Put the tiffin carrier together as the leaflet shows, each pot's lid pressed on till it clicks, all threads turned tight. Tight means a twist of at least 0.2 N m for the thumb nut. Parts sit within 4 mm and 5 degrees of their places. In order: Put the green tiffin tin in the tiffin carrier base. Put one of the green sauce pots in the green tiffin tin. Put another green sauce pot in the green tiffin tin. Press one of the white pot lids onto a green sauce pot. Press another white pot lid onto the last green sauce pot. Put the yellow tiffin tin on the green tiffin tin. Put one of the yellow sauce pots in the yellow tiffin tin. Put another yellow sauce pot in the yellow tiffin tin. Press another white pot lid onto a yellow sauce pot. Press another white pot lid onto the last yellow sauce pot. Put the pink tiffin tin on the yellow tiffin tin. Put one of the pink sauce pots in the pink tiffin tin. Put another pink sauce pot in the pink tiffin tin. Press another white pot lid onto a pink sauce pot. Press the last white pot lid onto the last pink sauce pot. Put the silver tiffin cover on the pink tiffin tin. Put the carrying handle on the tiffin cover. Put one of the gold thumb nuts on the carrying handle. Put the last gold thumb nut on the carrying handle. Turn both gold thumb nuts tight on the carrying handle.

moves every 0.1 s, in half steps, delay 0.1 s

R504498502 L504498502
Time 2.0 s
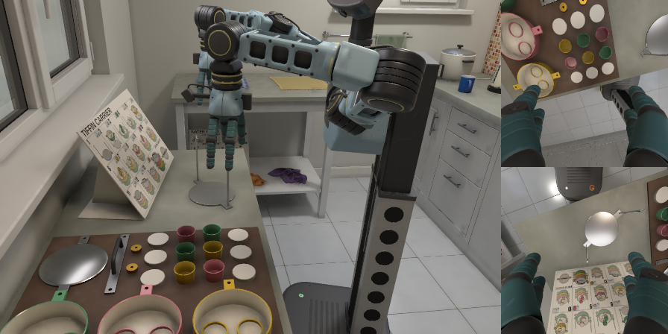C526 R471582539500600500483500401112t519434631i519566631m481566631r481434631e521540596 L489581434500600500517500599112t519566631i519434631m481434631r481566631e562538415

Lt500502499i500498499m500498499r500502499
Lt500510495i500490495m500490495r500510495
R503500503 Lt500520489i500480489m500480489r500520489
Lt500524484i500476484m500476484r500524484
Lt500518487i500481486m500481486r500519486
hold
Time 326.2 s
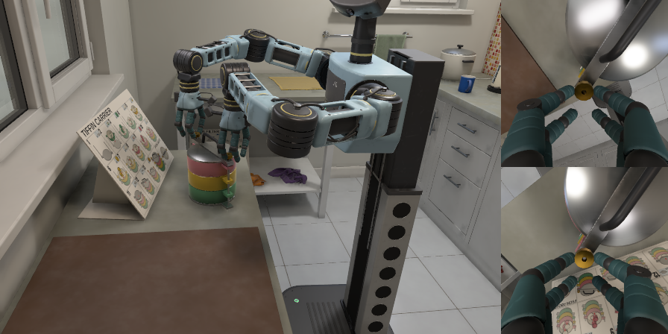C526 R455613542500600500442500418023t519480631i519520631m481518631r481482631e505553601 L490613498500600500558500581022t519518631i519480631m481483631r481517631e523568430

R520500512499650498500t500519491i500471486m500474487r500526487e506486513 L481500490500650500500t500482492i500529485m500525486r500475487
R522498508500650500500t500517493i500474488m500484492r500516492e508482509 L481498495500650500500t500485493i500526488m500515492r500485492
R523498502500652500500i500475489m500489495r500511495e508480506 L482498500500652500500t500485494i500524490m500511495r500489495
R521498498500634500500t500512496i500481493m500492497r500508497e506482500 L483498504498636501500t500489497i500518494m500508497r500492497
R508498501499552498500t500504499i500494498m500497499r500503499e502494499 L494498502498552501500t500496499i500506498m500503499r500497499
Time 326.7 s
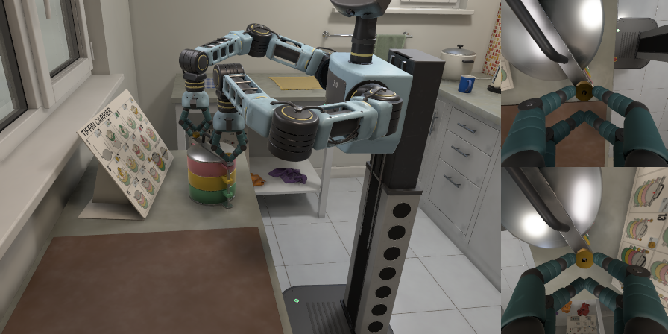C526 R459613543500600500403500525019t518482630i519518630m481506626r481494626e507549603 L485613496500600500597500474020t519517630i519481631m481495627r481506627e522569430

R495498504499456498500t500499500i500501500m500501500r500499500 L508498501500456500500t500501500i500499499m500499499r500501499
R484498503500384500500t500498500i500502500m500502500r500498500 L520498499500384500500t500503500i500498500m500498500r500502500
R482500500500358500500m500502499r500498499e490524488 L524500503500356500500
R481500495500352500500m500501499r500499499e491522484 L524500506500350500500i500499500m500499500r500501500
R482500491500350500500e492516478 L522500510500350500500t500499500
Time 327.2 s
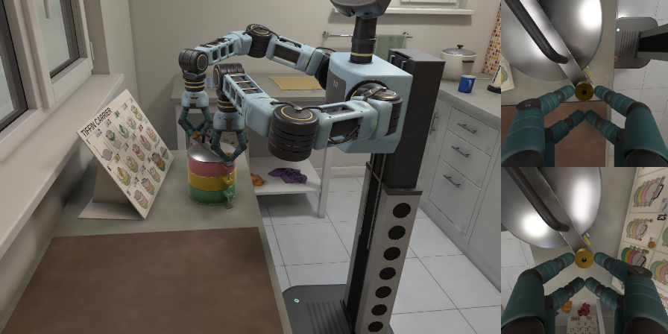C526 R457613543500600500404500472024t518480631i519520631m481508626r481492626e505552602 L487613496500600500596500527025t519520630i519479631m481493627r481508627e523569430

R486500486498348501500t500500499i500499500e491518476 L520498514501350502500
R490498482498348501500e491518476 L515498518501350502500
R493498480498350501500e493520480 L511498522500348500500i500502500
R497498481501366502500t500498501i500496500m500508505r500492505e495514478 L507498520500366500500t500497500i500504500m500491504r500508504
R500500494501448502500t500507498i500486495m500496500r500504500e498504488 L504500507500448500500
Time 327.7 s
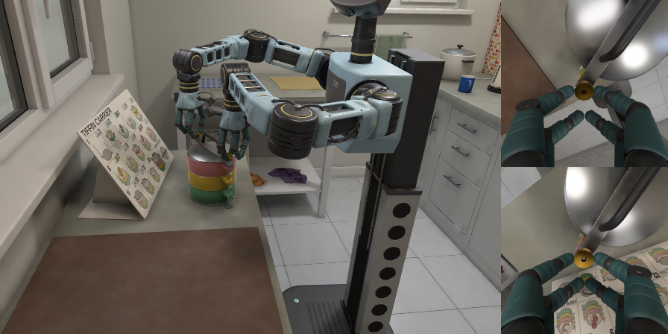C526 R454613540501600499482500402024t518479630i519520631m481509626r481492626e504555598 L490613500500600500518500598024t519520630i519479631m481492627r481509627e522568431

R504500507500544500500t500518493i500472486m500481491r500519491 L502500493500544500500t500498500i500504499m500497502r500502502
R508500519500616500500t500524489i500464478m500470481r500530481 L499500483500616500500t500491496i500516494m500513495r500487495e506500492
R512498521500644500500t500521491i500467481m500478486r500523486 L495500481500644500500t500483493i500525489m500524489r500477489
R517498520500650500500i500468483m500479487r500521487e507484518 L489498483500650500500m500520490
R520498517500650500500t501519493i500470485m500481489r500519489e507484518 L486498486500650500500t500486495i500523491m500513494r500487494
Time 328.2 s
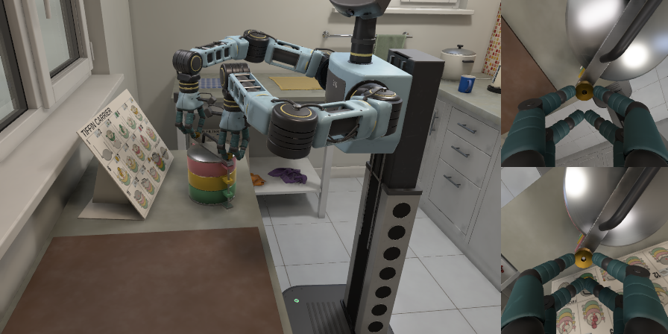C526 R454613542500600500442500418019t518481629i519517630m481505626r481495626e505554601 L490613498500600500558500581019t519517630i519482630m481495627r481506627e523568429

R523498512500650500500t501518493i500471485m500482489r500518489e509478514 L484498490500650500500t500487496i500520492m500510495r500489495
R525498508500650500500t500517494i500472486m500483491r500517490 L482498494500650500500t500489496i500518493m500509496r500491496
R527498501500652500500t500516494i500473487m500484491r500516491 L480498498500650500500t500490497i500517494m500508497r500493497
R523498496499634498500t500512496i500480491m500488494r500512494e506484500 L483498504500634500500t500493498i500512496m500505498r500495498
R512498498499552498500t500504499i500493498m500496498r500504498e500496497 L494498502500552500500t500497499i500504499m500502499r500498499
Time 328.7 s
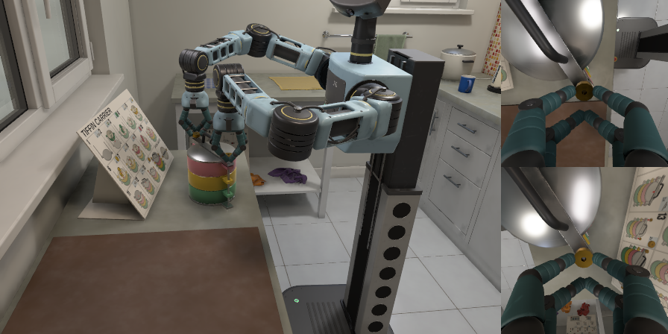C526 R459613544500600500403500525019t518481629i519517630m481506627r481495627e507549604 L485613496500600500597500475020t519518631i519482631m481494628r481506628e522569430

R496498501500456500500t500499500i500501500m500501500r500499500e495510494 L510498499500458500500t500501500i500499500m500499500r500501500
R484498500500384500500t500498500i500502500m500502500r500498500 L520498499501384502500t500503500i500497500m500497500r500503500
R480500498500356500500e490522485 L525500502500356503500i500497500
R482500494500350500500e490522482 L524500506500350500500
R484500490500350500500e492518478 L522500510500350500500t500499500m500494501r500506501
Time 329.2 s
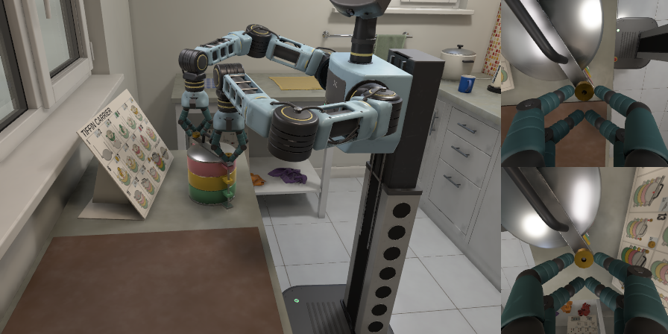C526 R456613543500600500408500462025t518479630i519520631m481508627r481492627e505552602 L488613496499600500592501538027t519521631i519478631m481491628r481509628e523569429

R486498486500350500500e491522476 L519498516500350500500t500499500i500501500m500491502r500509502
R489498483498350501500e492518478 L515498518500350500500t500500501i500501500m500490502r500509502
R495498481498348501500e492516478 L511498522500350500500t500501500m500493502r500507502
R499500483500366503500t500497502i500497501m500508504r500491504e493512480 L507500520501366502500t500496500i500504500m500499501r500500501
R500500494501448502500t500507499i500487496m500495499r500505499e498508491 L505500509500448500500i500504500m500502501r500498501
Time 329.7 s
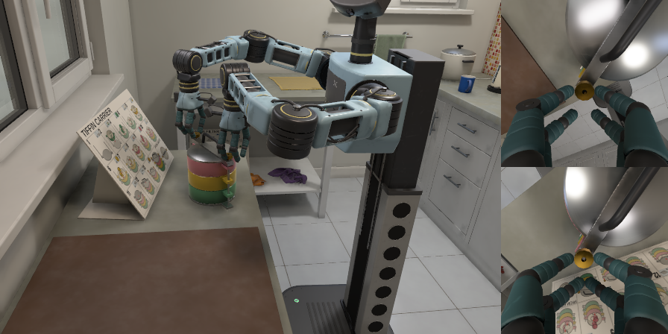C526 R454613540501600500483500402025t518479630i519520631m481508627r481492627e504555598 L490613500500600500518500598026t519521631i519479631m481482630r481519630e522568431

R504500507500544500500t500517494i500473488m500480490r500520490 L502500493500544500500t500499500i500501500m500499501r500501501
R505498519500616500500t500523489i500466480m500470481r500530481e505490512 L499498483500616500500t500493497i500513495m500510496r500490496
R511498522500644500500t500518492i500471484m500479487r500521487e506484516 L495498481500642500500t500485493i500523490m500521490r500479490e509502489
R517498520500650500500t501517494i500473486m500481489r500519489e507484518 L490498482500648500500t500483492i500525488m500523488r500477488e505500491
R520498517500650500500t501515495i500475488m500483491r500517491e507484518 L486498486500650500500t500484494i500525489m500516493r500484493
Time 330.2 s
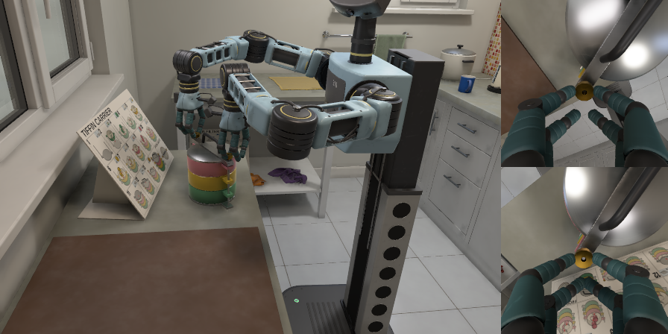C526 R454613542500600500442500418019t518482629i519517630m481505627r481495627e505553601 L490613498500600500558500581020t519517630i519482630m481494626r481506626e523568430

R523498512500650500500t500513495i500477489m500485492r500515492e509480514 L484498490500652500500t500485495i500524490m500511496r500489496
R525496508500650500500t500513496i500478491m500486493r500514493 L482496494500652500500t500486495i500523490m500510496r500490496
R525498502499650498500t500512497i500480492m500487494r500513494 L480496498500652500500i500522491m500509496r500491496
R523498499499634498500t500509498i500485495m500491496r500509496 L483498504500634500500t500490497i500516494m500506497r500494497
R510498499499552498500t500503499i500495498m500497498r500503498e502492496 L494498502500552500500t500497499i500505498m500502499r500498499
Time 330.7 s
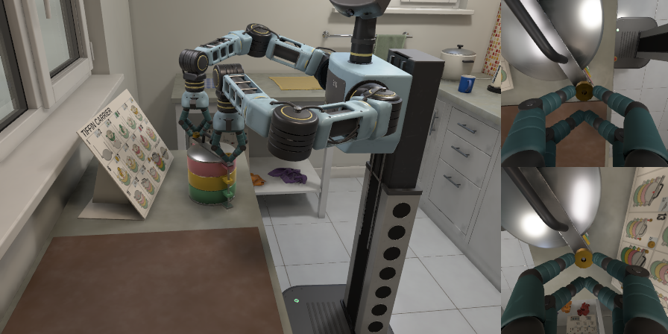C526 R459613544500600500401500516020t518481630i519517631m481506628r481494628e506550604 L485613496500600500599500484019t519517630i519482630m481494627r481506627e522569430

R496498501500456500500t500499500i500501500m500501500r500499500 L510498499500456503500t500501500i500499500m500499500r500501500
R486498502500384500500t500497500i500502500m500503500r500497500 L520498499500384503500t500503500i500497500m500497500r500503500
R482500500500358500500t500498499 L524498503501356502500
R481500495500352500500i500501499e490522482 L522500508500350500500e503492497
R482500491500350500500t500501499e491518476 L522500510502350499500t500499500m500496501r500504501
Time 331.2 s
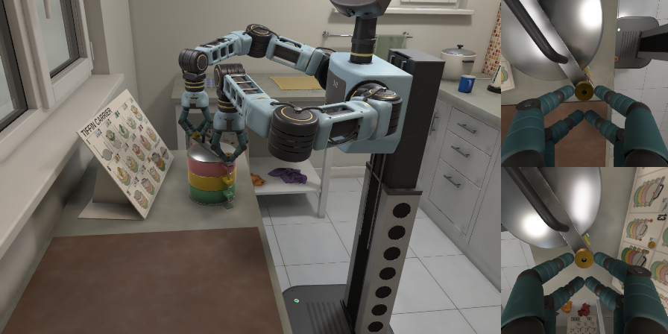C526 R456613543501600500407500462025t518478630i519520631m481509628r481491628e505552602 L488613497499600500593501538026t519521631i519479631m481491627r481509627e523569429

R486500486500348503500t500503500e492516478 L520500514500350500500t500499500m500491502r500509502
R490498482500348503500m500505500r500496500e491518476 L517498517500350500500t500501500m500490503r500510503
R495498478498348501500t500501501m500508501r500492501e492516475 L512498521500348500500
R497500481500358500500t500501500r500493501e493514477 L505500522500356500500
R501500486500400500500m500504501 L503500516501398502500m500497501r500503501
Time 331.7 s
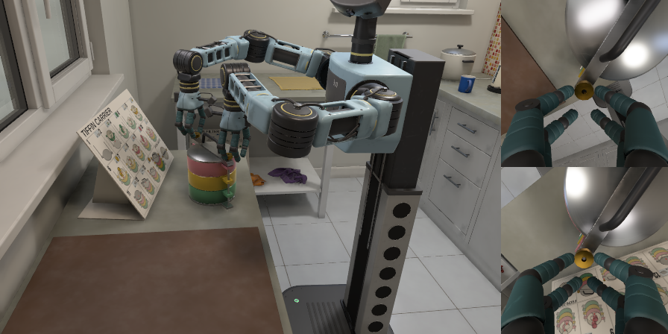C526 R454613540500600500493500400025t518480630i519520630m481515629r481485629e504555598 L491613500500600500507500600027t519521631i519479631m481481630r481519630e522567431

R502500493500448500500t500502500
Li500500501
L503498500500496500500r500501500
Lm500499500r500501500
hold
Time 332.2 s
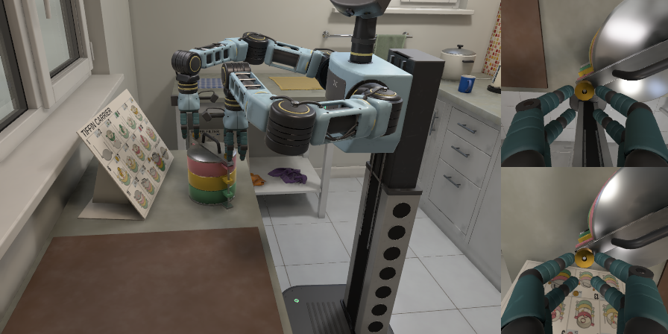C526 R454613539501600500516500401024t518480631i519520630m481516629r481484629e503556597 L491613501500600500484500599027t519522631i519478631m481480631r481521631e521567432

R501498502501508502500t500499501i500497501m500500502r500500502 L503498500500510500500t500496501i500505500m500504501r500496501
R504498507501550502500 L502498493500550500500r500496500
R504498515501598502500i500500501 L501500486500598500500t500496500m500504500r500496500
R507500520498632501500t500510497i500489496m500489496r500511496e504492517 L497500481500634500500t500494497i500513495m500510496r500490496
R511500522498646501500t500518492i500476489m500477488r500523488e506482516 L495500481500648500500t500487494i500523490m500519491r500481491
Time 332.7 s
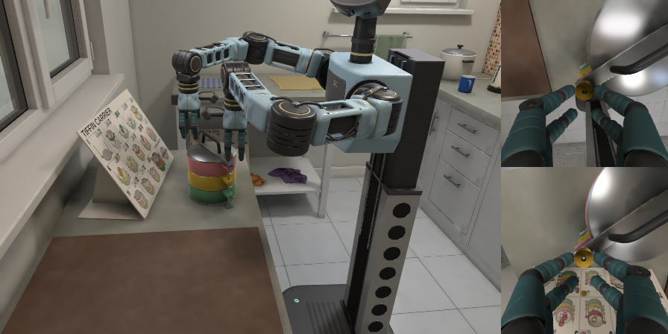C526 R454613540500600500482500402024t518479632i519519631m481516631r481484631e504555599 L490613500500600500518500598022t519519632i519481632m481483631r481517631e522568430

R514498520500650500500t500519492i500474487m500476487r500523487 L490498482500650500500t500487494r500482492
R519496516499652498500t500515494i500479491m500488494r500511494 L486498486500650500500t500489496i500520492m500509496r500491496
R522498510499650498500t501513495i500481492m500492496r500507496e507486515 L484498490500650500500t500490496i500519492m500504498r500496498
R524498506500650500500t501512496i500483493m500494497r500506497e509480511 L482498494500650500500t500491497i500518493m500503499r500496499
R524498501500650500500t501511496i500484493r500505498e508476504 L480498498500652500500i500517493r500497499
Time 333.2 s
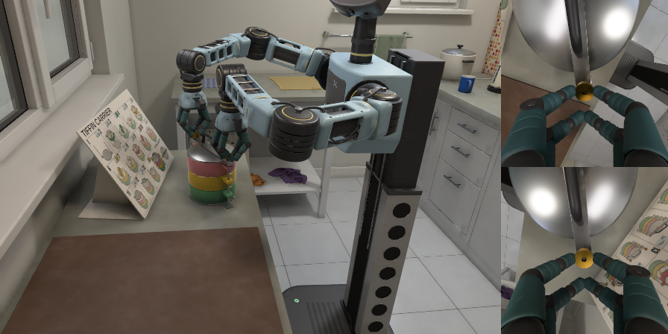C526 R457613544500600500404500472019t518482630i519518630m481506627r481494626e506551603 L487613496500600500596500528020t519518630i519482631m481494627r481506626e523569430

R521498498500634500500t500508497i500488495m500496498r500504498 L481498503500636500500t500493498i500513495m500502499r500498499
R510498499500552500500t500503499i500496499m500499499r500502499 L494498502500552500500t500498499i500505498m500501499r500499499
R496498501500458500500t500499500i500501500m500501500r500499500 L510498499498456501500t500501500i500499500m500499500r500501500
R486498502500384500500t500498500i500503500m500502500r500497500e491518489 L520498499498384501500t500502500i500497500m500497500r500503500e505494491
R480498498500356500500t500498500m500502500r500498500e491520486 L525498502500356500500t500502500m500498500e506492492
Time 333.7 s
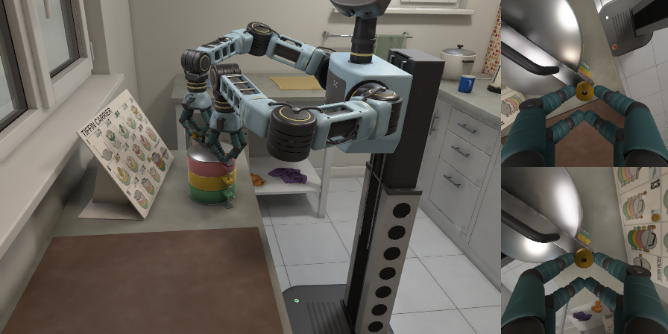C526 R458613544500600500400500505024t519479631i519520630m481508627r481492627e506550603 L486613496500600500600500495024t519520631i519480631m481492627r481508627e522569430

R482498494500350500500e490520482 L524500506501350502500
R482500491500350500500i500499500e490520479 L522500510501350502500t500499500i500499500m500495501r500505501
R486500486500350500500e492520478 L519498516500350500500
R489500483500350500500i500499500m500502500r500498500e492518475 L515498518500350500500t500499500m500494502r500505502
R493498480500350500500t500501500m500507502r500493502e492518475 L511498522500348500500m500495502r500505502
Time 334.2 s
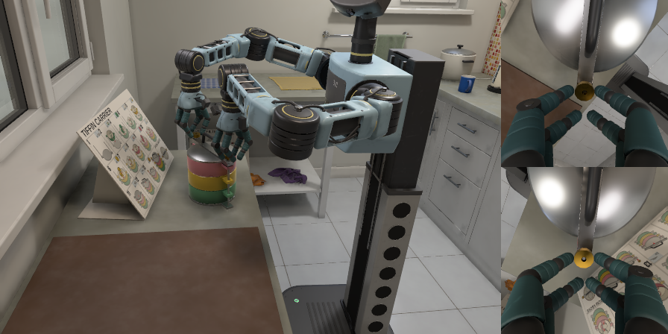C526 R454613542500600500442500419025t519478631i519520630m481509627r481491627e504554599 L490613498500600500559500581026t519520631i519478631m481487628r481513628e523568430

R499500483500366500500t500499500i500497501m500507504r500493504e493516480 L507500520500366500500t500496501i500505500m500497503r500503503
R502498493498448501500e496508493 L504500507500448500500t500492498i500515495m500508498r500492498
R505500509500544500500t500503500i500495499m500499501r500501501 L502500493500544500500t500483493i500528487m500524489r500477489
R505498519501616502500t500515495i500480491m500482492r500517492e506488513 L499498483500616500500t500479489i500533482m500528484r500472484
R511498522500644500500t500523490i500468482m500470482r500530483e506486516 L495498481500644500500t499483492i500527487m500515492r500485492
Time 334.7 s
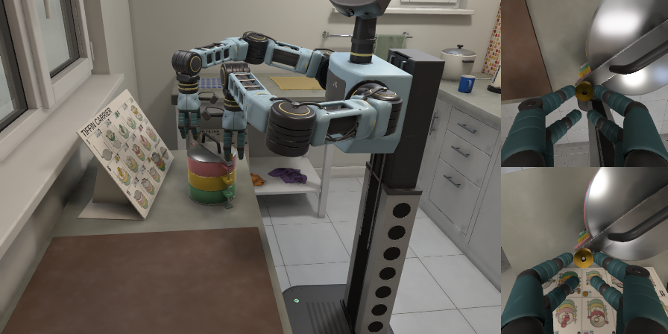C526 R454613540500600500472500404021t519481630i519518631m481511629r481489629e504555599 L490613499500600500528500596019t519517630i519482630m481495626r481505626e522568431

R515498518500650500500t500521490i500468481m500474484r500526484e507484518 L492498481500650500500t499487494i500523490m500510495r500490495
R520498517500650500500t500520492i500470485m500482490r500518490e507484518 L489498483500652500500t499488495i500521491m500508496r500492496
R522496510500650500500t500518493i500472486m500484491r500516491e507484515 L484496487500652500500t500489496i500520492m500507497r500493497
R524496506500650500500t500517494i500474488m500485493r500515493e509480511 L482498491500652500500t500489496i500519492
R525498502500652500500t500516494i500475488m500486493r500513493e508482506 L482498497500652500500m500506497r500494497
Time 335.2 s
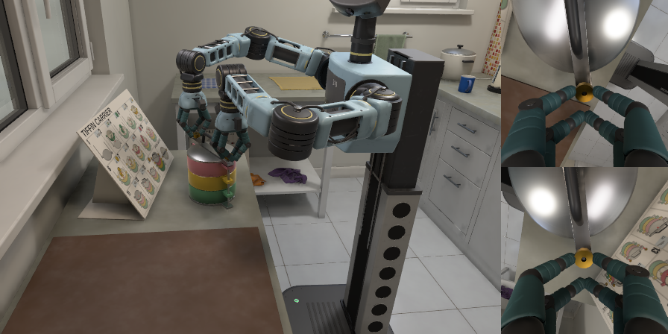C526 R457613544500600500404500472019t518482630i519517630m481505626r481495626e506551603 L487613497500600500596500528019t519517630i519482630m481494627r481506626e523569430

R524498498500634500500t500512496i500482492m500490495r500510495e507482502 L483498501500634500500t500492497i500514495m500505498r500495498
R512498498500552500500t500504499i500494498m500497498r500503498 L494498500500552500500t500497499i500505498m500502499r500498499
R496498501500456500500t500499500i500501500m500501500r500499500 L509498498500456500500t500501500i500499500m500499500r500501500
R484498500500384500500t500498500i500502500m500502500r500498500e492522494 L519498497501384502500t500502500i500497500m500497500r500503500
R480498498500356500500e490520485 L524498501500356500500m500498500r500502500
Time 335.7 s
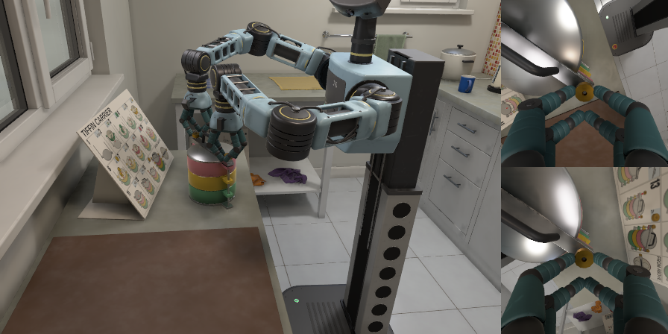C526 R459613544500600500401500515023t518480630i519519631m481507627r481493627e506551604 L485613496500600500599500484023t519519630i519480631m481493627r481507627e522569430

R482500494500350500500e490520482 L524498506500350500500t500501500
R482500491500350500500e490520479 L522500510500350500500
R484500487500350500500e491522476 L519500516500350500500t500499500m500496501r500504501
R489498483500350500500e492518475 L515498518500350500500i500501500m500493502r500507502
R495500478500350500500e492518475 L511498522500348500500
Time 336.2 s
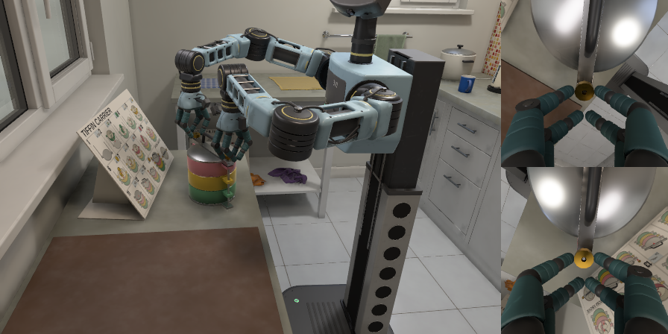C526 R454613542500600500442500419025t518479630i519520631m481508627r481492627e504554600 L490613498500600500559500581025t519520630i519479630m481490627r481510627e522568430

R497498481501366502500t500498501i500497501m500508504r500492504e495516481 L507498520500366500500t500497501i500504500m500495503r500505503
R502500493500448500500t500507498i500488496m500496499r500504499e498506491 L504500507500448500500t500502501
R504500507500544500500t500516495i500475489m500482492r500518492 L502500493500544500500t500498499i500506498m500502500r500498500
R508498519500616500500t500522490i500468482m500472483r500528483 L499500483500616500500t500487495i500520492m500518493r500482493
R511498522500644500500t500518492i500472485m500480488r500520488e506486516 L495498481500644500500t500479490i500531484m500529484r500471484
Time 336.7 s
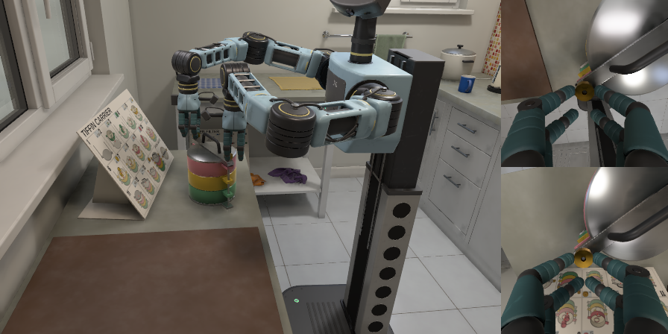C526 R454613540500600500472500404019t518481630i519516630m481505627r481495627e504555599 L490613499500600500529500596021t519519630i519482630m481489629r481511629e522568430

R517498520500650500500t500517493i500474487m500482490r500518490e508482519 L490498485500650500500m500524486r500476486
R520496517500650500500t500515495i500476489m500484492r500516492e509480516 L486498486500650500500t500481493i500529486m500517491r500483491
R523496512500650500500t501514495i500477489m500485492r500515492e507484515 L484496490501650502500t499484494i500526488m500514493r500486493
R525496508500650500500t501513496i500478491m500486493r500514493e507482512 L482496494501650502500i500525489m500513494r500487494
R525498502500650500500t500512496i500480492m500487494r500512494e507482505 L482498500500650500500t500485495i500523490m500511494r500489494
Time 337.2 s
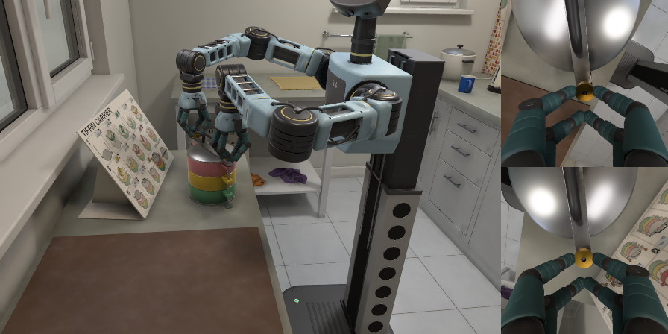C526 R457613544500600500401500483019t519481630i519517630m481506628r481495628e506551603 L487613496500600500599500517019t518518630i519482630m481495627r481505627e523569430

R524498498500634500500t500509497i500485494m500491495r500509495e506482500 L484498503500634500500t500489497i500517494m500508496r500492496
R512498498500552500500t500503499i500495498m500497498r500503498e500496497 L496498501500552500500t500496499i500506498m500503499r500497499
R496498501500456500500t500499500i500501500m500501500r500499500e496510495 L510498499500458500500t500501500i500499500m500499500r500501500
R484498500500384500500t500497500i500502500m500503500r500498500 L520498499498384501500t500503500i500497500m500497500r500503500
R480498498500358500500m500502500r500498500 L523498502498358501500e505494493
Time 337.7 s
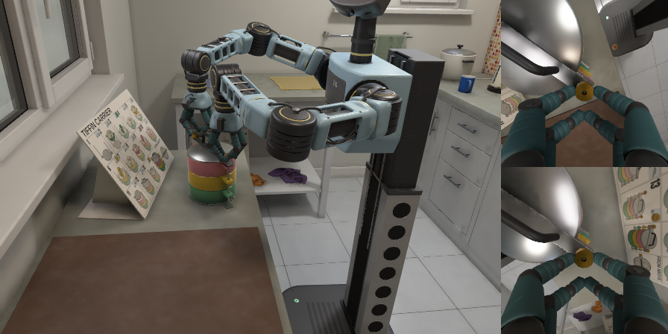C526 R458613544500600500400500505024t518479630i519519631m481508628r481493628e506550603 L486613496500600500600500495024t518520631i519480631m481492628r481507627e522569430

R482500494500350500500 L524500506500350500500e503490497
R482500491500350500500t500501500e490520479 L522500510501350502500t500498500
R487500488500350500500t500502501i500501500m500509502r500491502e491518476 L520500514501348502500t500499500i500501500m500492502r500508502
R489498483500350500500e492514475 L515498518500350500500m500492502r500508502
R495500481500348500500t500501500m500507501e492516475 L512500521500350500500t500501500m500493502r500507502
